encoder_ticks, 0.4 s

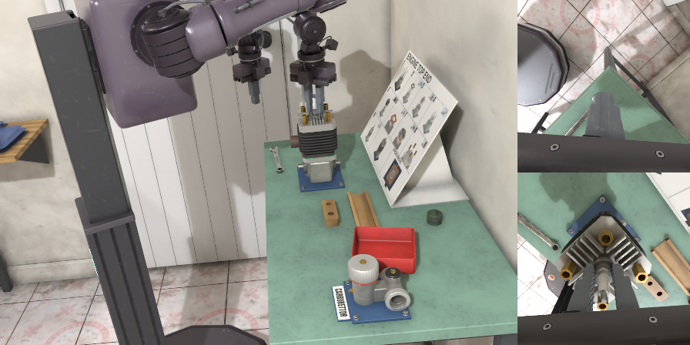R joints 102 9 -109 89 -73 12 142, 470 13 209, 0 0 -100, 48 -88 0, 20. L joints 107 63 -126 109 -68 0 -122, 427 321 151, 0 0 -100, 97 25 0, 0. Torso joints 811. Base. Camera -166 -1191 755, 31 83 -47, 91 -41 -11
3210,2146,813,3058,1216,2185,3659,20,3265,2769,615,3291,1274,2051,663,0,811,0,0,2048

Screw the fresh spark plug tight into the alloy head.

3239,2137,774,3065,1251,2213,3629,33,3265,2769,615,3290,1275,2051,662,0,811,0,0,2048
